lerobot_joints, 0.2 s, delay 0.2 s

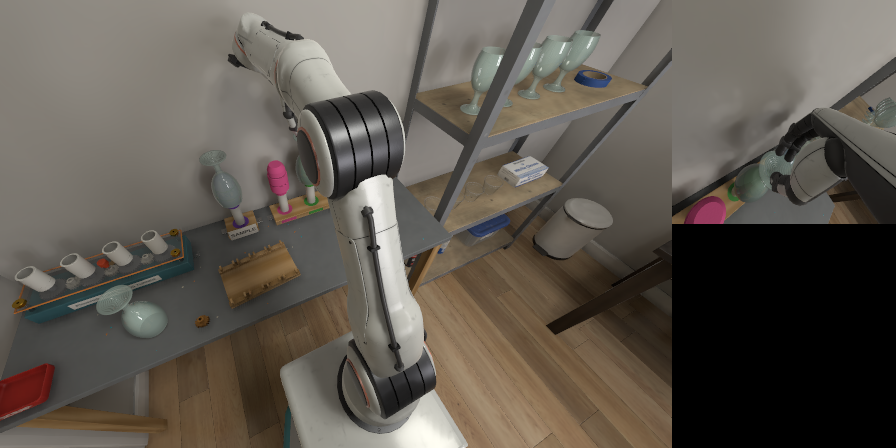R joints 0 23 73 -58 80 46, 731 -113 340, 0 -1 -100, 49 -87 1, 30, tips 22 42 175, 33 93 177, 9 94 177, -14 57 91, -31 55 83. Torso joints 461. Base. Camera 12 123 763, 58 -28 -76, -44 -90 0
{"j1.pos": 0.5, "j2.pos": 22.5, "j3.pos": 73.2, "j4.pos": -57.8, "j5.pos": 79.9, "j6.pos": 46.2, "grip.pos": 22, "thumb_x.pos": 21.9, "thumb_y.pos": 42.3, "thumb_z.pos": 175.3, "index_x.pos": 33.0, "index_y.pos": 93.3, "index_z.pos": 176.9, "middle_x.pos": 8.7, "middle_y.pos": 93.7, "middle_z.pos": 176.7, "ring_x.pos": -14.3, "ring_y.pos": 57.0, "ring_z.pos": 91.4, "little_x.pos": -30.5, "little_y.pos": 55.5, "little_z.pos": 82.8, "t1.pos": 460.5, "forward.pos": 0.0, "left.pos": 0.0, "turn_left.pos": 0.0}

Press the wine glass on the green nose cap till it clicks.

{"j1.pos": 0.5, "j2.pos": 22.7, "j3.pos": 75.1, "j4.pos": -57.5, "j5.pos": 77.7, "j6.pos": 48.3, "grip.pos": 30, "thumb_x.pos": 21.2, "thumb_y.pos": 35.6, "thumb_z.pos": 177.3, "index_x.pos": 33.7, "index_y.pos": 97.3, "index_z.pos": 177.7, "middle_x.pos": 8.7, "middle_y.pos": 98.1, "middle_z.pos": 177.5, "ring_x.pos": -14.4, "ring_y.pos": 57.1, "ring_z.pos": 94.5, "little_x.pos": -29.5, "little_y.pos": 55.7, "little_z.pos": 84.8, "t1.pos": 460.4, "forward.pos": 0.0, "left.pos": 0.0, "turn_left.pos": 0.0}
